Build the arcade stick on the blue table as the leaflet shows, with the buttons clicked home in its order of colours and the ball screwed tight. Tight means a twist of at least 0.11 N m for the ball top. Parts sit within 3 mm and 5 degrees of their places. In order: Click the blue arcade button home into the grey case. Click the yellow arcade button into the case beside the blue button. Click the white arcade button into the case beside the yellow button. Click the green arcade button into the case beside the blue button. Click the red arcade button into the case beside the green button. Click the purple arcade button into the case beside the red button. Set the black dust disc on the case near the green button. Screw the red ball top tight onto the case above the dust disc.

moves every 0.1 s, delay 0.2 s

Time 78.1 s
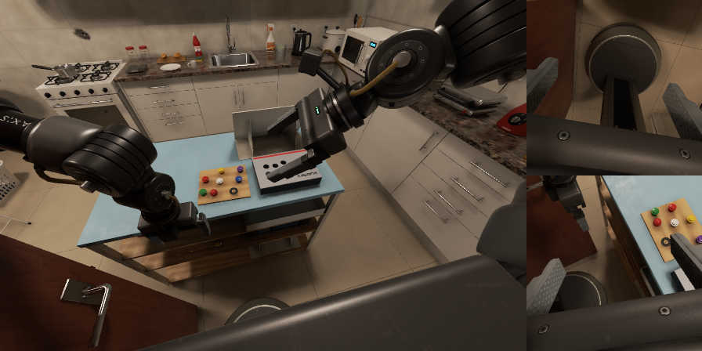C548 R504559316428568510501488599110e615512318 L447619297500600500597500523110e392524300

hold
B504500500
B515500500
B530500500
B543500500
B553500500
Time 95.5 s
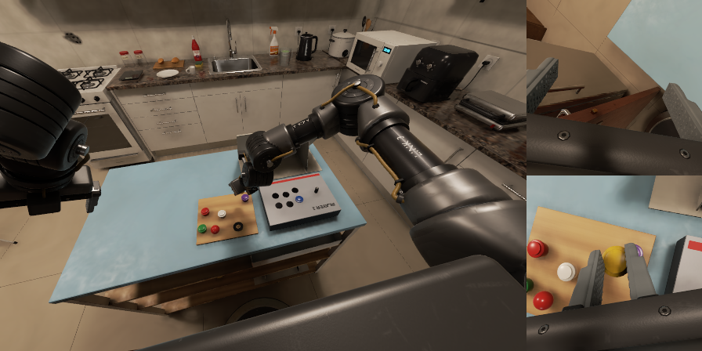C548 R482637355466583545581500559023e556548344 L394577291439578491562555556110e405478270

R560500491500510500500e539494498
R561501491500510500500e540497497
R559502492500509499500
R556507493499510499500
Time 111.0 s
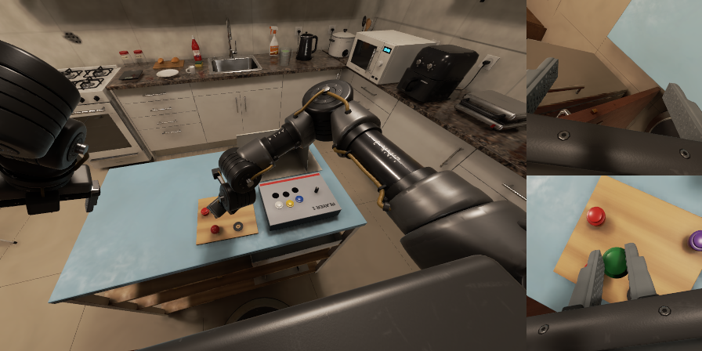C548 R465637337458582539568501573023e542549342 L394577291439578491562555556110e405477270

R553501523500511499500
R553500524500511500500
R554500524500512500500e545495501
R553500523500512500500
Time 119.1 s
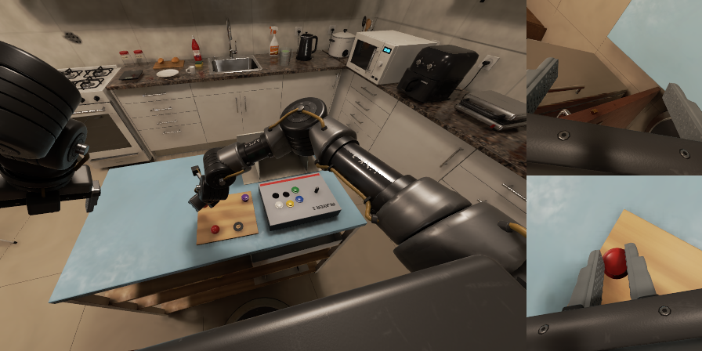C548 R443641345455582535562500579023e527554337 L394577291439578491562555556110e405478270

R560495513500511500500
R562500513500511500500
R562501513500511500500e544494509
R561501512500511499500
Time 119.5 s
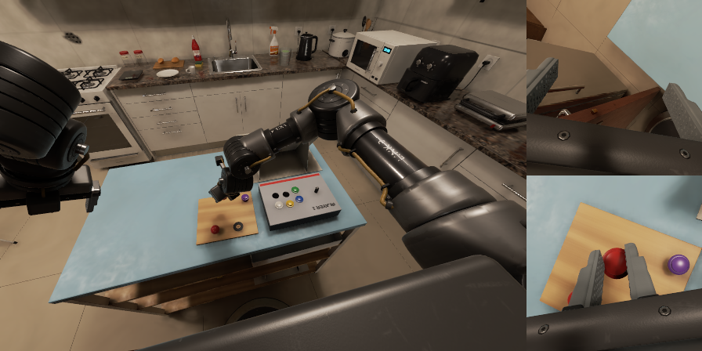C548 R466637350460582542573500568023e544550343 L394577291439578491562555556110e405478270

R559501511499511499500
R560501512499511499500
R560500513500511500500
R560500512500511500500e547495497
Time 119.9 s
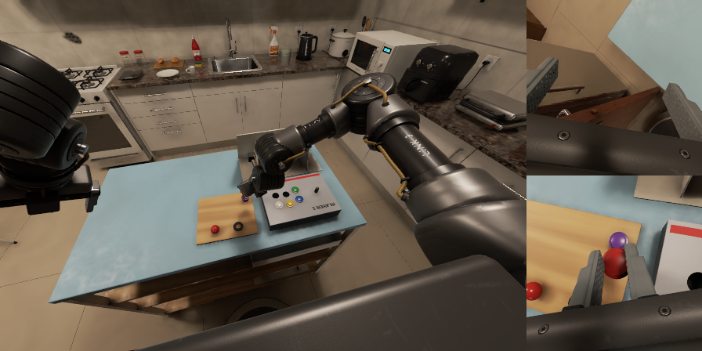C548 R491637355468582547583500556023e563548345 L394577291439578491562555556110e405478270

R560501511500511500500
R557506511500511500500
R550513510500511500500
R534521506500510499500
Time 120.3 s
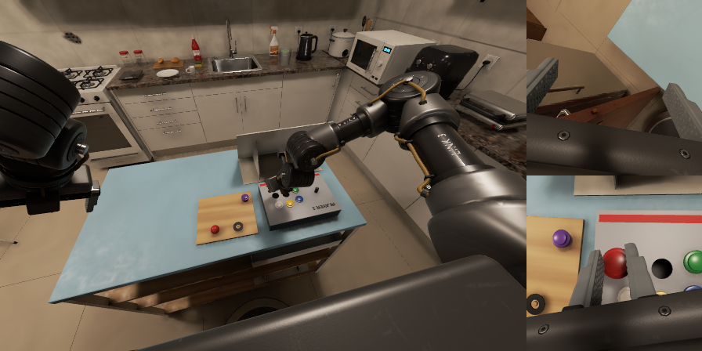C548 R515638360475582551590501543023e583547342 L394577291439578491562555556110e405478270

R516523503500507499500
R504517501500504500500
hold
hold
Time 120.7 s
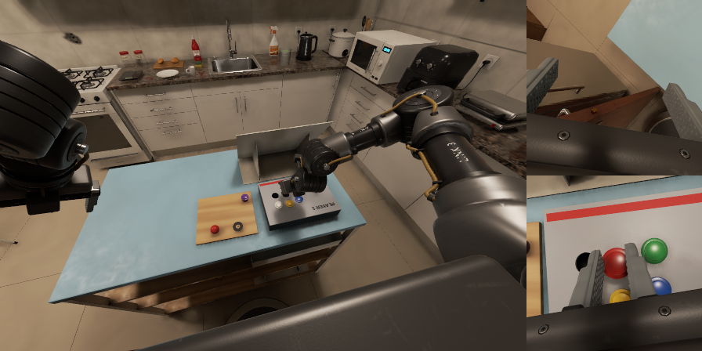C548 R524646362481582554594500533023e589554341 L394577291439578491562555556110e405477270

hold
hold
R501504500
R500508501e498503501
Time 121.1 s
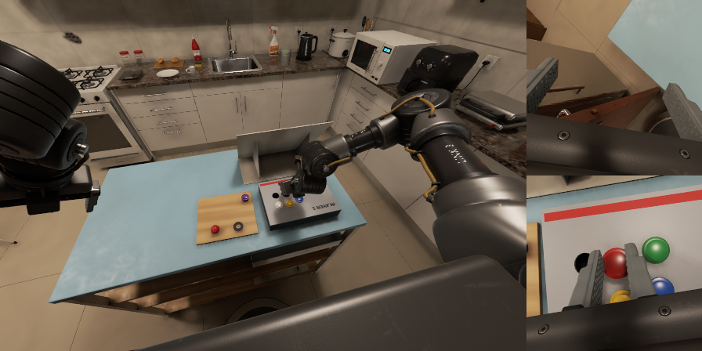C548 R524646362481582554594500533023e589554341 L394577291438578491562555556110e405478270

R500511500e497505501 Le500500501
R499510500e498506499
R500511499e500509498
R500515500e501514498
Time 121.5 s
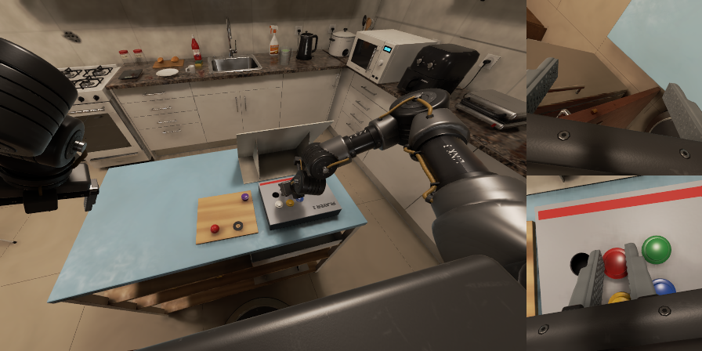C548 R524649362481582554594500533023e588556341 L394577291439578491562555556110e405478270

R500514500
R500513500
R501510500
hold
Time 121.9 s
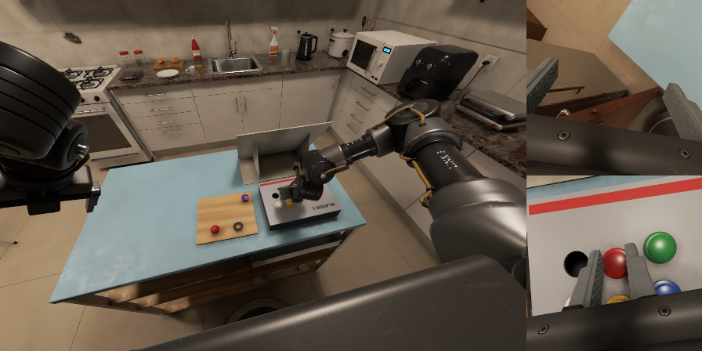C548 R524654362481582555594500533023e589560341 L394577291439578491562555556110e405478271

hold
R501510500498500499500
hold
hold
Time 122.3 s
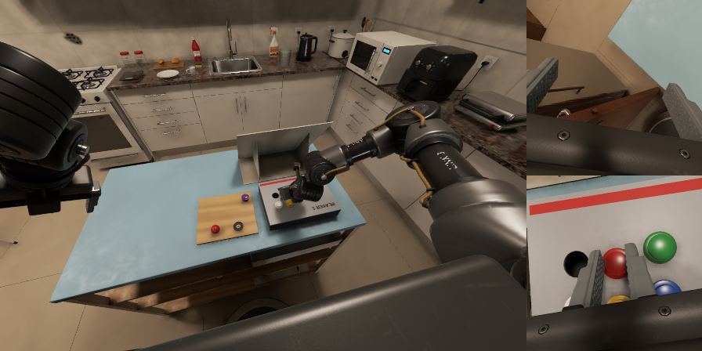C548 R524654363481581555595500533023e589561341 L394577291439578491562555556110e405478271

hold
R500505500
R500501500498500499513
hold
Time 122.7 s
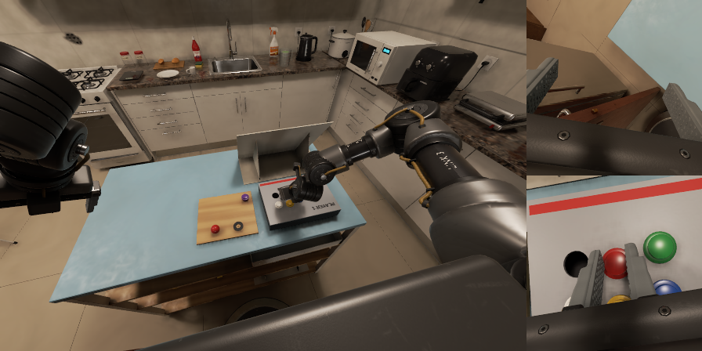C548 R524654363481581555595500533023e589561341 L394577291439578491562555556110e405478271

R500500500
hold
R500496499
R498487499
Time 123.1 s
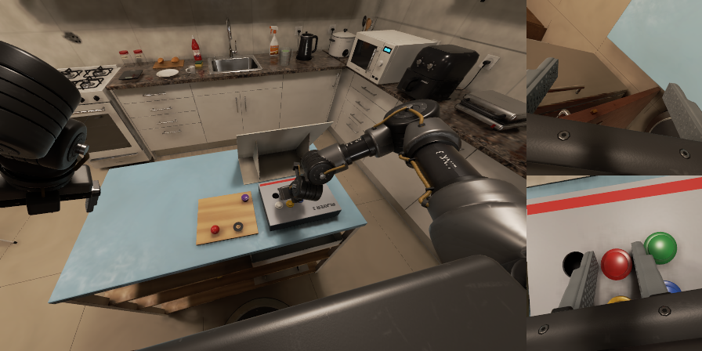C548 R524654362482582554595500533036e588560341 L394577291439578491562555556110e405478270

R493476500500499500504
R476473501500496500500
R459478501500493500500e465481508
R447488501500492500500
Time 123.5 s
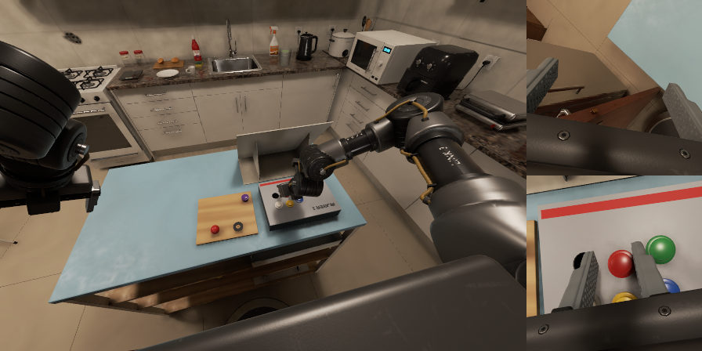C548 R520646362480582553594500535040e585554342 L394577291438578491562555556110e405478270

R443495501500491500500
R442499501500491500500
R443502500500490500500
R449511499499490500500e462509499
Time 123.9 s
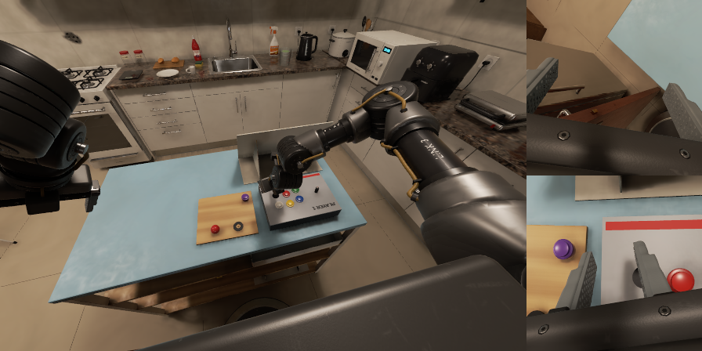C548 R498643362474582551589500546040e567552345 L394577291439578491562555556110e405477270

R455520499499490500500
R472524500500491500500
R488525500500493500500
R498516500
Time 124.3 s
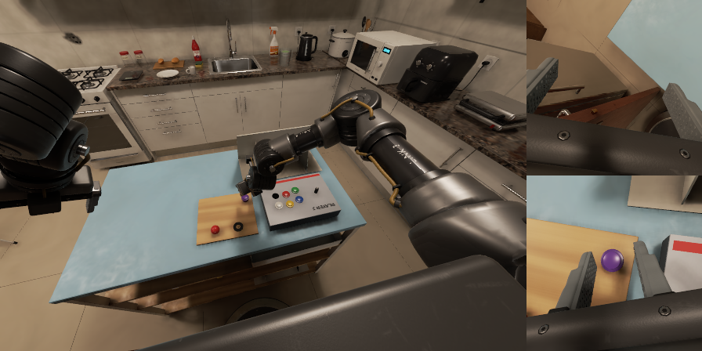C548 R480650362468583546582500558040e554559344 L394578291439578491562555556110e405478271

R501507500
hold
hold
hold
